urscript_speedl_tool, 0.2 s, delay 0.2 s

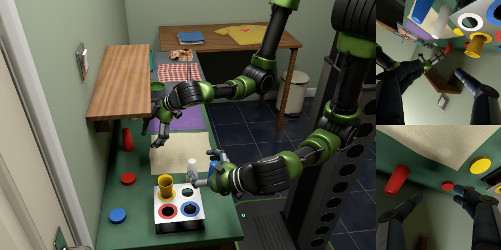R -142 676 870, -46 85 -24, 61 10 -79, 59, tips 0 -39 145, 12 38 147, -12 37 147. L 38 609 654, -48 34 81, -74 34 -58, 65, tips 0 42 146, 12 -40 147, -12 -41 147. Base. Camera 800, 0 58 82, 100 1 0

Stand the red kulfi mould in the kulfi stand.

speedl(in_tool([0.009, -0.180, 0.026, 0.00, -0.24, 0.28]), a=5) # right
rq_move(134) # right
set_thumb([0.000, 0.000, 0.000]) # right
set_index([0.000, 0.000, 0.000]) # right
set_middle([0.000, 0.000, 0.000]) # right
speedl(in_tool([-0.007, -0.023, 0.068, 0.20, -0.38, -0.04]), a=5) # left
rq_move(123) # left
set_thumb([0.000, 0.000, 0.000]) # left
set_index([0.000, 0.000, 0.000]) # left
set_middle([0.000, 0.000, 0.000]) # left
set_base([0.000, 0.000, 0.00])
